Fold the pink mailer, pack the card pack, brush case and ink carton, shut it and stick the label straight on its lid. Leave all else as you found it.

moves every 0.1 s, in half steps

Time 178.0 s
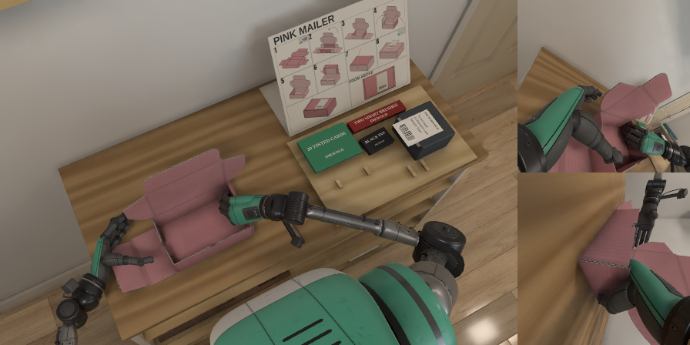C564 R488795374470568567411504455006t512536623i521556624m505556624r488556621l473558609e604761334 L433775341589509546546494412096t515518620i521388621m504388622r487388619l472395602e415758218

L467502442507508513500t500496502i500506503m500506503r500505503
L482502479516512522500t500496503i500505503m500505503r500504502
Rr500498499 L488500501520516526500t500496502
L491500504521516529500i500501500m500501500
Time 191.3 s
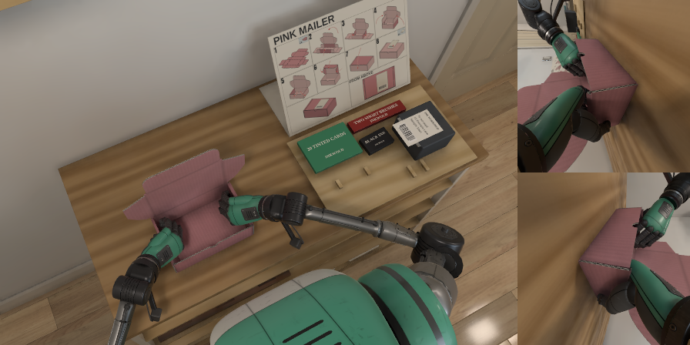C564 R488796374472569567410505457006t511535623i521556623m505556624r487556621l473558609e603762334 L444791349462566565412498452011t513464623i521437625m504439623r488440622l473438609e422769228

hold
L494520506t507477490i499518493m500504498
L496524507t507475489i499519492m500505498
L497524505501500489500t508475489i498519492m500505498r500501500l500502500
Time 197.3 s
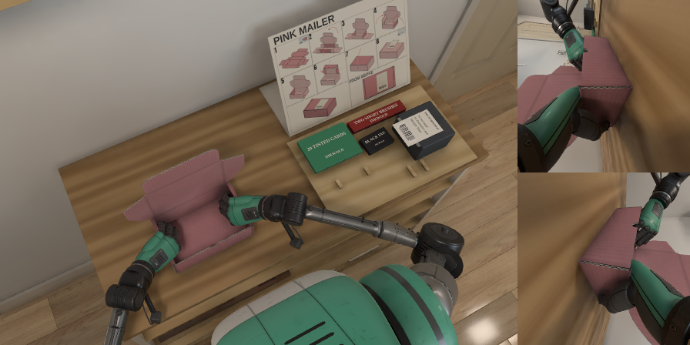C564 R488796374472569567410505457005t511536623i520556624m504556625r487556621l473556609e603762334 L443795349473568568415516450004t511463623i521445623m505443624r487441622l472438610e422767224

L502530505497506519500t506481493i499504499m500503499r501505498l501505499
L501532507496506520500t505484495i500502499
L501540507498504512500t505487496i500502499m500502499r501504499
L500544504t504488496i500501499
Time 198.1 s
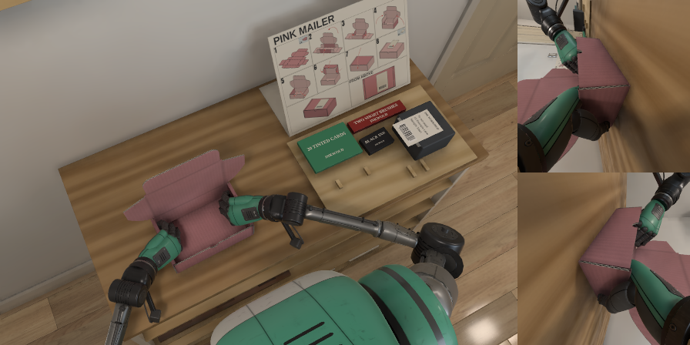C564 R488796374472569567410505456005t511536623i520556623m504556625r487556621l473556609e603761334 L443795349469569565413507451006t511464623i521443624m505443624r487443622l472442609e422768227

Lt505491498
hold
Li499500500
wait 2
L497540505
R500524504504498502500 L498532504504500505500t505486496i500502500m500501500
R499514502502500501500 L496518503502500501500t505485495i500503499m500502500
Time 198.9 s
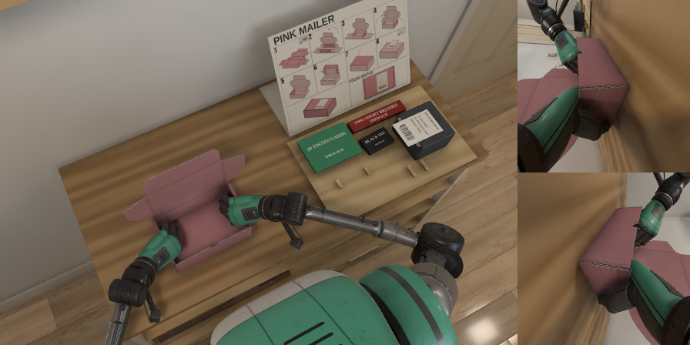C564 R488796374472569567410506457005t511536623i520556624m504556625r487556621l473556609e603761334 L443796349469570564413507451006t511464624i520444624m505443624r487443622l472442609e422768227

R512504507501502503500 L511506508500500500500t505484495i500504499
R537498515502500505500 L535500519502502505500m500503499
R560496523502498505500 L560498527
R570498526503496506500t505515495i500495499m500495498r501498499 L570500530504502509500r501503499
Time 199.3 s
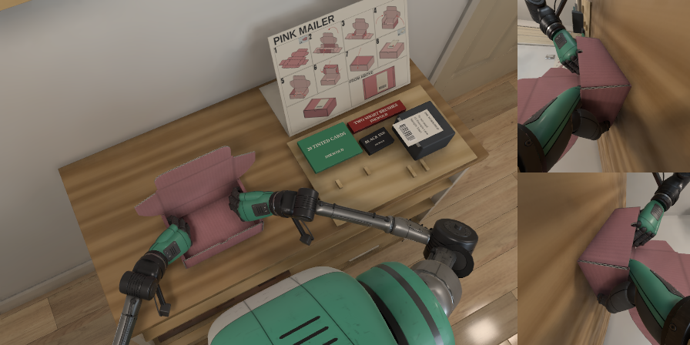C564 R496795377472569567410504457005t512536623i521556624m504557625r487556621l473556609e609757334 L451795353469570564413505452005t512463624i521444624m505443625r487442622l473442609e424771231

R569500523501496507500t504510497i500498500m500497499 L570500530503502506500
R567502522t503510497 L566502529503502506500
R565504523500496504500t503513496i500498499m500497499r500499500 L565504528502502505500
R566504524502496505500t503515495i500497498 L566504529501502507500
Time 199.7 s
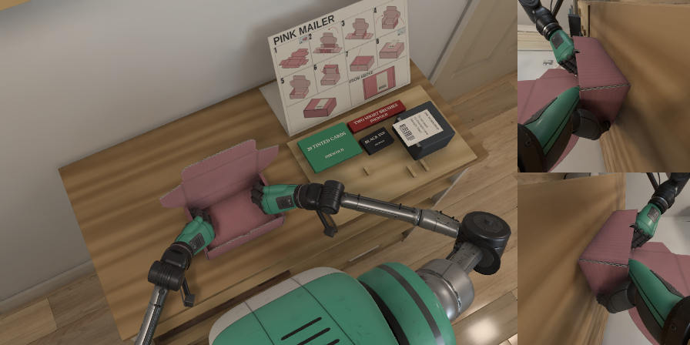C564 R510795382468568567410502456006t513535624i521556624m504556625r488556621l473556609e620743333 L464795358467568565412502453005t513463624i521444624m505443624r488443622l473442609e432777239

R553506519t501508498i500499499m500499499 L553506524t502492497i500502499m500502499r500501500e540522531
R529508509500498504500t499500500i500500501m500501500r500500499 L529508513t499500500i500501500m500500501r500499500
Rt500499500i500502501r500501500l500501500 Lt500501500i500499500m500499500l500498500
Rt500499499i500502500m500502500r500502500l500502500 Lt500501500i500498500m500498500r500498500l500497500
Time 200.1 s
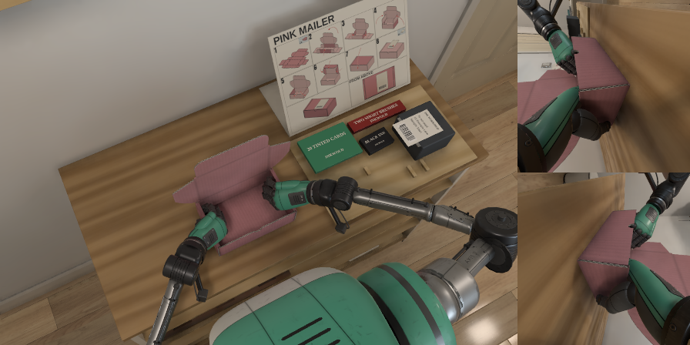C564 R515795384468567566410500456009t513533624i521557624m504556625r488556621l473557609e624736332 L470795361466568565411501454008t512465624i521442624m505442625r488442622l473441609e437780243

R498508499t500499499i500503500m500503500r500503500l500503500 Lt500502500i500498500m500497500r500497500l500496500
Rt500498499i500504500m500504500r500504500l500504500 Lt500503500i500497500m500497500r500497500l500497500
Rt501492500i500510501m500510500r500510500l500512500 Lt501509500i500490501m500491500r500490500l500491500
Rt502486500i500515501m500515500r500514501l500513500 Lt502514500i500485501m500487500r500487500l500489500
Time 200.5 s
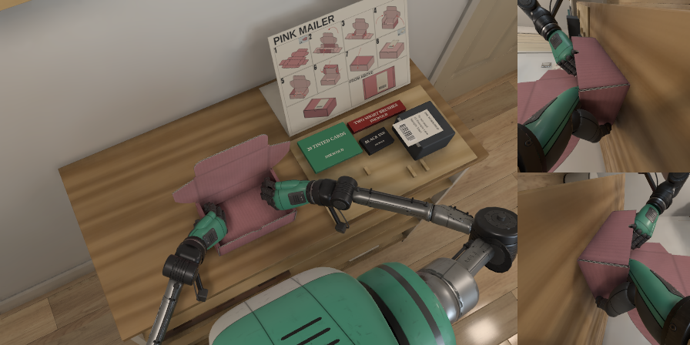C564 R515795384467568566410500456022t513527624i521564625m504564625r488564621l473566609e624736332 L470795361466568565411501454021t513471624i521435625m504435625r488435622l473434609e437780243

Rt502489501i500512501l500510500 Li500488501m500488500r500490500l500489500
R501508498r500508500l499509500 Lr500493500l500491500
Rt500499500
Ri500501500 Lt501501500
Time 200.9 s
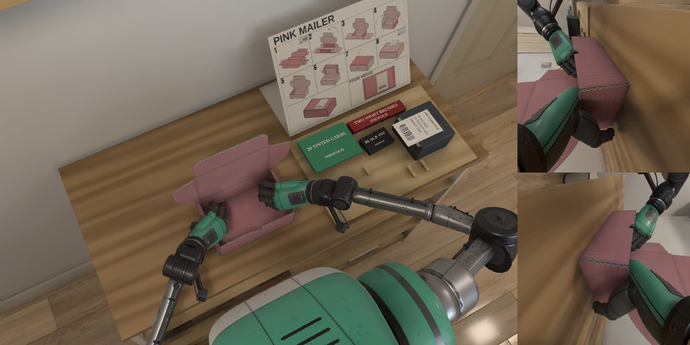C564 R515795384467568566410500456040t515519624i521574625m504574625r487575621l472577609e624736332 L470795361466568565411501454040t514481624i521426625m504426625r488425622l473423609e437780243

hold
R503500495 L500500496
R513466480 L507468479
R525428461 L515430458
R527404449 L519404447
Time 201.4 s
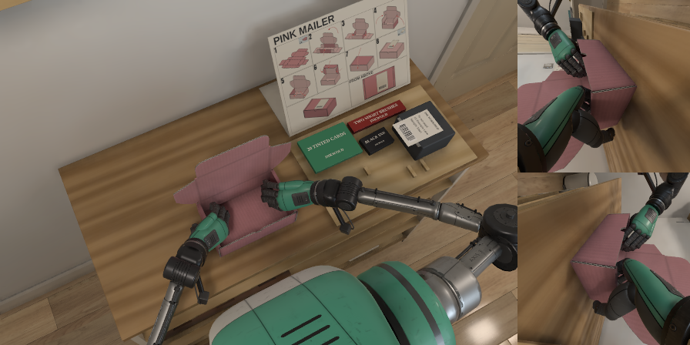C564 R518788381467567566411500455040t515519624i521574625m504574625r487575621l472577609e628728331 L471788357466568565411500454040t515481624i521426625m504426625r488425622l473423609e437779242

R521408448500500500500 L517408448501500498500
R506434463492512502500 L493432462498494487500
R492460482484526505500 L465458477494486477500e497498485
R482478495481534506500 L446480487494482469500
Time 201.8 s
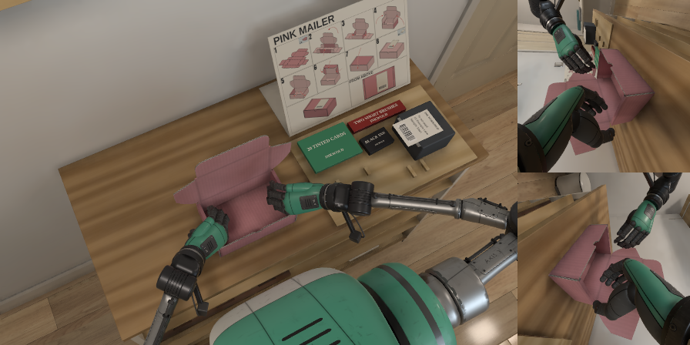C564 R520774373471570565407496463040t515519624i521574625m504574625r487575621l472577609e631713328 L470774349469571563414507450040t515481624i521426625m504426625r488425622l473423609e435778240

R480484499480536508500 L438486489496480466500
R479486498478536507500 L435490490494478465500
R479486498478536507500 L433490489494478465500
R478486499478534507500 L434490492493480467500
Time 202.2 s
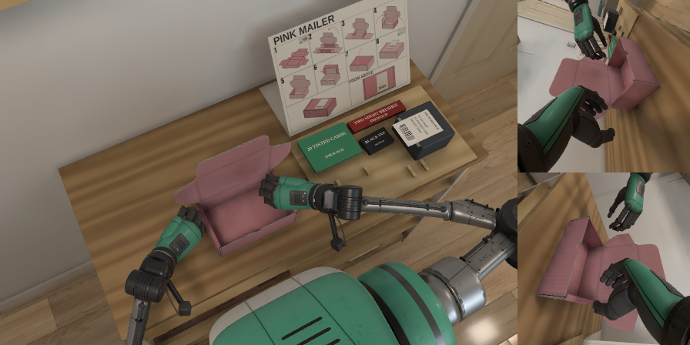C564 R516771372483578560401488488040t515519624i521574625m504574625r487575621l472577609e629721331 L458772347479580556426524438040t515481624i521426625m504426625r488425622l473423609e434778235

R479486500480534508500 L434490492495480468500
R480486499480536508500 L435490490496480466500e505502487
R480486499478536507500 L435490490496480466500e508504489
R479486498478534507500 L435490490494480465500
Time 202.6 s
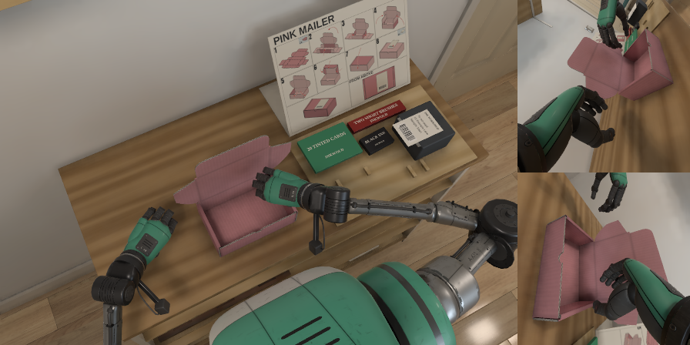C564 R512769372493586551402483514040t515519624i521574625m504574625r487575621l472577609e623733335 L445770345491586551442537427040t515481624i521426625m504426625r488425622l473423609e434778231

R479486500479534505500 L433488489493478467500
R480488499479536505500 L433490489493478467500
R480486499480536508500 L435490490496480466500
R480486499480534508500 L435490490496480466500
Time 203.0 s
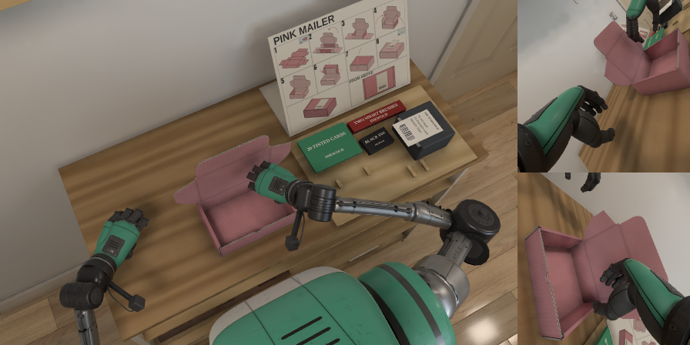C564 R508766371500592538410483540040t515519624i521574625m504574625r487575621l472577609e614744339 L432768343506588547464545419040t515481624i521426625m504426625r488425622l473423609e433777231

R482488500481534506500 L434492488494480465500
R481488501479534505500 L433490489493480467500
R481488501478536507500 L435490490493480467500e498500512
R480486499478536507500 L435490490496478466500e498500512
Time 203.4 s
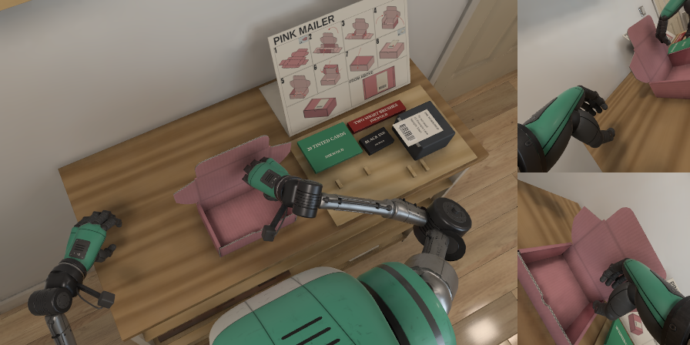C564 R505764371503597524423487563040t515519624i521574625m504574625r487575621l472577609e602751344 L420766341521587544487547413040t515481624i521426625m504426625r488425622l473423609e432777232

R480486499479534505500 L436492489496478466500e494498511
R482488500479534505500 L434492488494480465500
R482488500481534506500 L434492488493480467500t500498500i500503500m500502500r500503500l500502500
R482488500480534508500 L434492488493480467500t500495500i500505500m500504500r500506500l500504500
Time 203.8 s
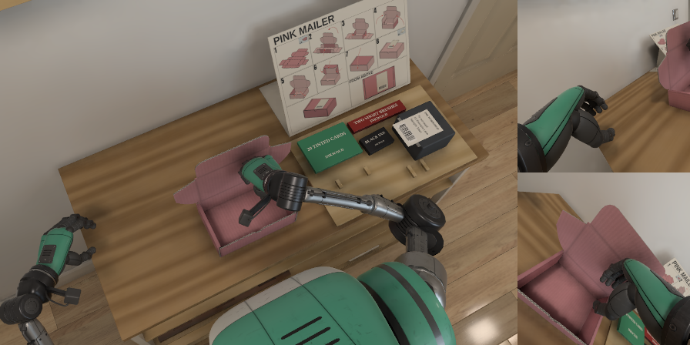C564 R501762370503600509442494581040t515519624i521574625m504574625r487575621l472577609e590754347 L407764338535582545511544411039t515480624i521427625m504426625r488425622l473423609e431776234

R484488500481532506500e452502513 L436492489495480468500i500505500
R490492502486522504500 L436492489496478466500m500504500l499504500
R496496500 L436492489496478466500m499500500
L436492489494480465500t500493499i500504499m500501500l500502500
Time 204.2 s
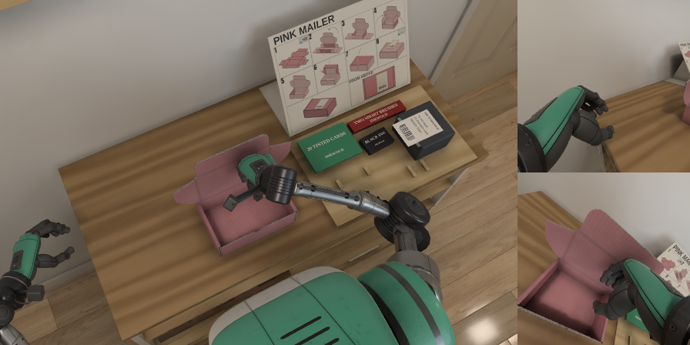C564 R498760370500600499455501589040t515519624i521574625m504574625r487575621l472577609e584755349 L394762336548574547534535412030t515476624i521432625m504430625r488431622l472428609e427774237

L434492488493480467500t500501500i500501500m500499500
L437492487495480468500t500496500i500503500m500502500
L437494487495478468500t500502501i500498501
L437492487496478466500t500496500i500501500m500501500
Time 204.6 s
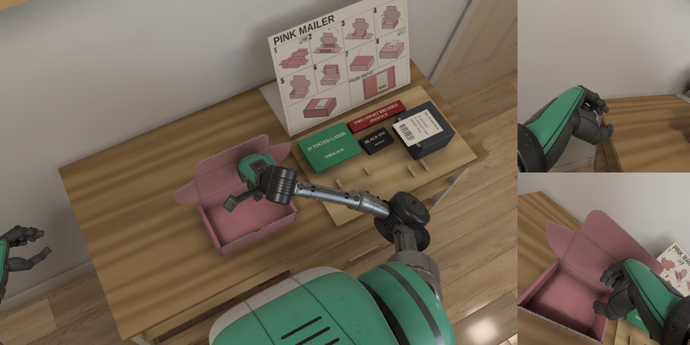C564 R498760370500600499455501589040t515519624i521574625m504574625r487575621l472577609e583755349 L381760334557564552552520417025t515473624i521434625m504431625r488431622l473429609e423770239

L437492487494480465500t500502500i500498500
L437492487494480465500
L440494489494480469500
L463496494497488480500
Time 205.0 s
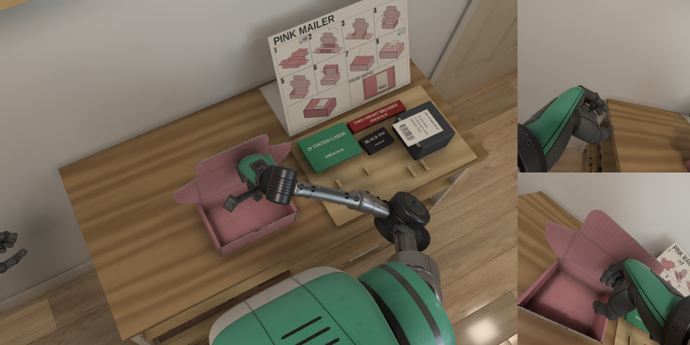C564 R498760370500600499455501589040t515519624i521574625m504574625r487575621l472577609e584755349 L369759332564551558566502425028t515475624i521432625m504431625r488431622l473429609e418766241

L486498497
L500498500500498500500
hold
L500500500
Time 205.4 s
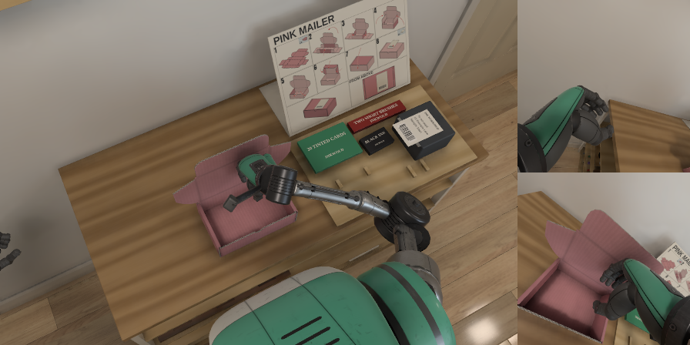C564 R498760370500600499455501589040t515519624i521574625m504574625r487575621l472577609e584755349 L367758332564550559568500427028t515475624i521432625m504431625r488431622l473429609e418765241

hold
hold
R503498499
hold
hold
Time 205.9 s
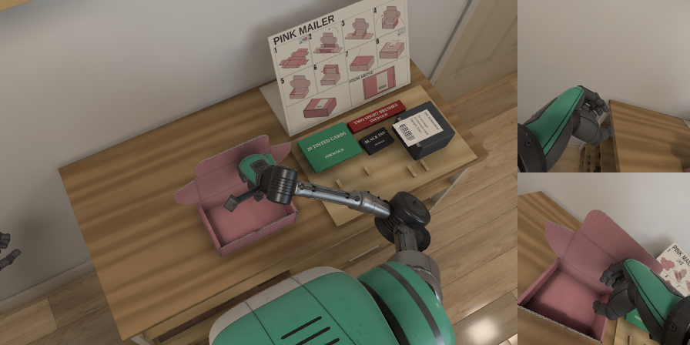C564 R499760370500600499455501589040t515519624i521574625m504574625r487575621l472577609e584755349 L367758332564550559568500427028t515475624i521432625m504431625r488431622l473429609e418765241

hold
Rt500498501i500503500m500501501
Rt500486502i500518499m500510501r500504500l500501500
Rt500465497i500537492m499529497r500519499l499510498
Rt498456488i500545485m500545489r500533496l498528492
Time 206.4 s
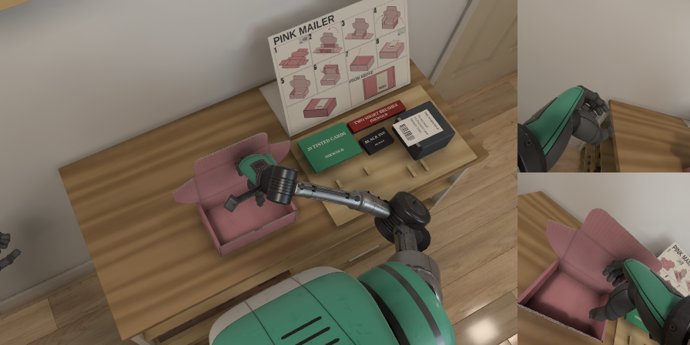C564 R499760370500600499455501589087t515496624i521601622m504594625r487587621l472583608e584755349 L367758332564550559568500427028t515475624i521432625m504431625r488431622l473429609e418765241

Rt499462483i500533486m500541485r500542488l497539482
Rt498477484i500520488r500536485l497535477
Rt502489491i500509494m500513492l499520482
Rm500506496r500510493
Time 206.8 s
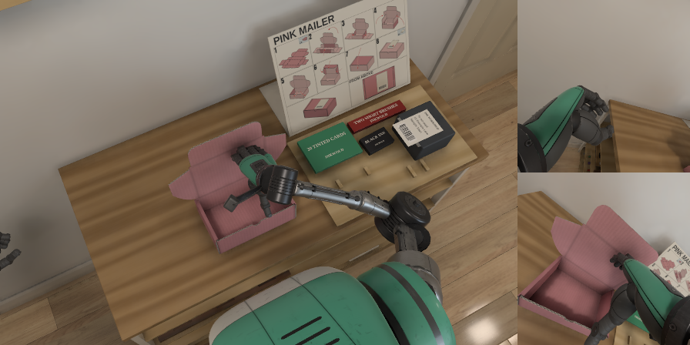C564 R499760370500600499455501589096t514464607i521629608m504628610r487628607l469623586e584755349 L367758332564550559568500427028t515475624i521432625m504431625r488431622l473429609e418765241

Rt502499498
hold
B500498500
B498491500
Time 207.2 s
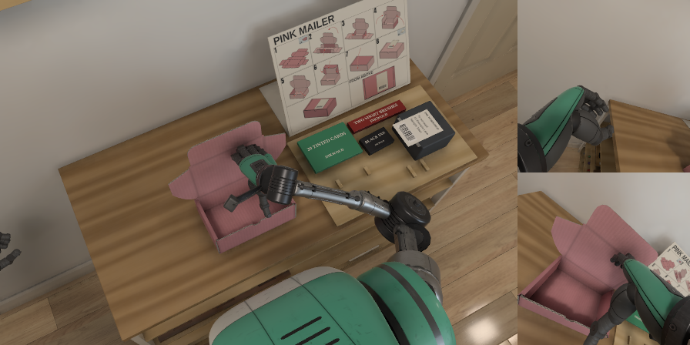C564 R499760370500600499455501589096t515464606i521630607m504630609r487630605l469624585e584755349 L367759332564549559568500427028t515475624i521432625m504431625r488431622l473429609e418765242

B496481500
L506496501 B494471500
B493462499
B491454499
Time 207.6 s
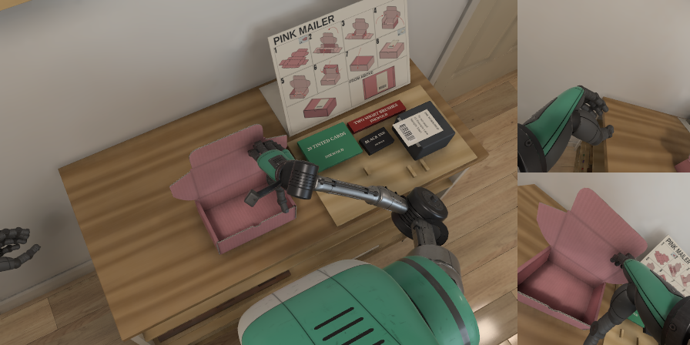C564 R511760373500600499455501589096t515464606i521630607m504630609r487630605l469624585e594755352 L379758336564549559568500427028t515475624i521432625m504431625r488431622l473429609e428765245

B490447499
B489443499
B488441499
B488441499
